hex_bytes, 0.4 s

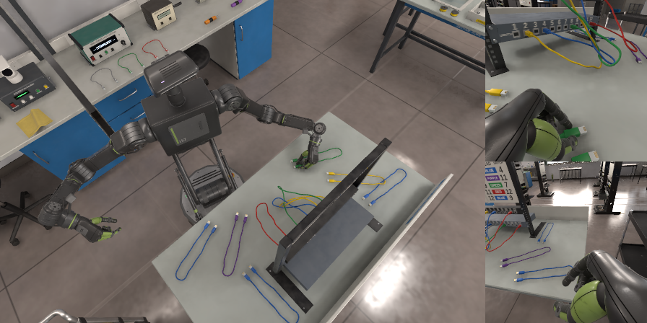R -565 1035 315, 51 77 38, 59 1 -80, 14, tips 15 26 124, 15 67 125, 6 44 74, -10 40 66, -22 39 60. L 231 1306 710, -61 77 -17, -27 0 96, 3, tips 15 -32 124, 16 -58 126, 6 -44 73, -10 -40 65, -22 -39 59. Base. Camera 1322, -5 87 49, 100 6 0

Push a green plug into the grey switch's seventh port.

7FC7F97FD800800800D9D8008008008008008008008008008008008008008008007C27FF855800800800FFF8008008008008008008007FE7E28018007E28068007E8800800800
